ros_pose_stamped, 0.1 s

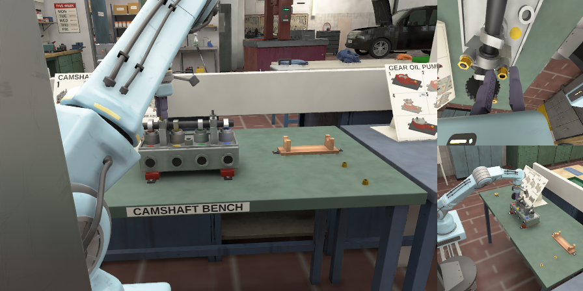R 654 -57 181, 0 -1 -100, -87 -50 1, 23. Base. Camera -208 -170 395, 94 -4 -34, -5 -100 -2
pose: {position: {x: 0.6536, y: -0.0571, z: 0.1807}, orientation: {x: 0.866, y: -0.500, z: 0.000, w: 0.003}}
gripper: {position: 0.0229}
base: {forward: 0.0000, left: 0.0000, turn_left: 0.000}

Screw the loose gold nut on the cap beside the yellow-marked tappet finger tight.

pose: {position: {x: 0.6569, y: -0.0541, z: 0.1803}, orientation: {x: 0.864, y: -0.504, z: 0.000, w: 0.003}}
gripper: {position: 0.0066}
base: {forward: 0.0000, left: 0.0001, turn_left: 0.000}
